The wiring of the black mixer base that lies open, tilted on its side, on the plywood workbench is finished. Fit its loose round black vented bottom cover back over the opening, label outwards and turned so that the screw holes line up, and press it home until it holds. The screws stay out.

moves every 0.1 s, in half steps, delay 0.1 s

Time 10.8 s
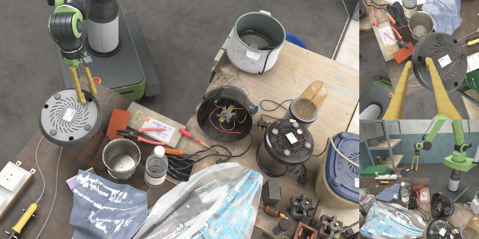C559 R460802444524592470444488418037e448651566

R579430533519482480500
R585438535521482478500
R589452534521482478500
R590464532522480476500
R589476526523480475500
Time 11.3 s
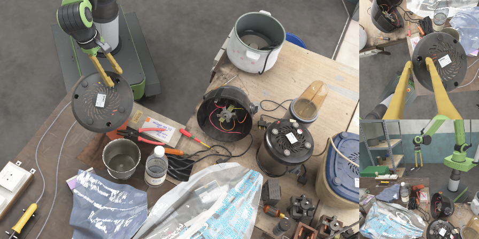C559 R482786453543590492458513410037e451647574

R589486524525480476500
R588494522523480478500
R584500520522480476500
R584506517522480476500
R584512514523480478500
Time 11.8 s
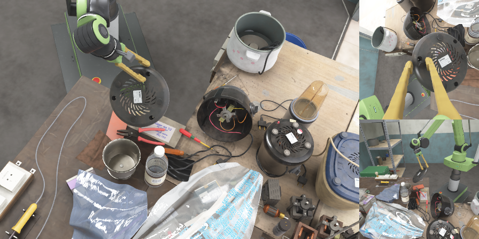C559 R506783458560577520481539410037e456652563

R582518513523480478500
R581522512523480478500
R579524510523482478500
R575526509522482479500
R558522508517486483500
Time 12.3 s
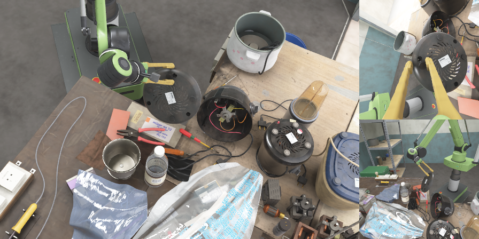C559 R529788461568557547507559419037e464666543

R540516504512490489500
R520506504505496494500
hold
hold
hold
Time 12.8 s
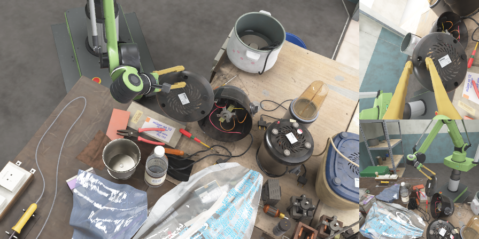C559 R536791462568548555516563424037e469675534

hold
hold
R515504491501500498500
R532512482
R552522470504500498500
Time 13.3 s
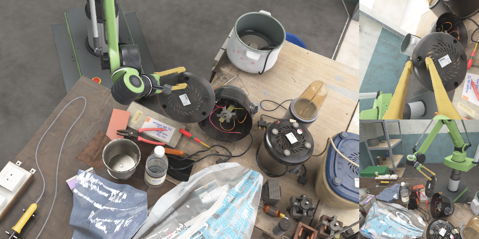C559 R538792460569547555517564425037e469676533

R562526465505500497500
R571530460505502497500
R574530460505502497500
R574530460504502495500
R573532461504502495500
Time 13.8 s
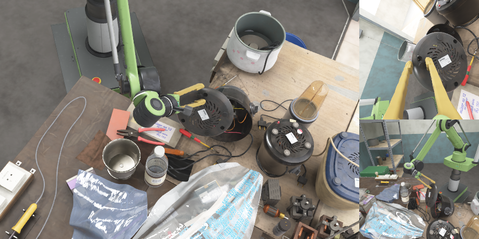C559 R557801450569542558519567429037e478690523

R567528472505502497500
R559524484504502498500
R544520497
R531514507500502497500
R515506507
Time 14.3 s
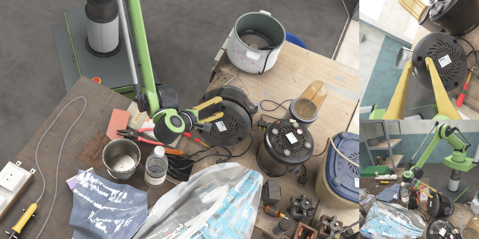C559 R572808445571539559520570431037e487705517

hold
hold
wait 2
R500496503503500500500
R501496506
R502496507501498498500
